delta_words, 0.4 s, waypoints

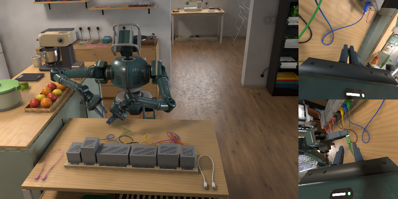R -334 859 1577, 64 59 -49, -69 72 -3, 28. L -292 891 1517, -70 71 -6, -71 -70 -3, 7. Base. Camera 1020, -2 44 90, 100 4 0

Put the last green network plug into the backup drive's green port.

R right 33 down 34 near 31 tipnear 1 ccw 1 L near 1 tipaway 1 ccw 1 tipleft 1 close 7 B500500500
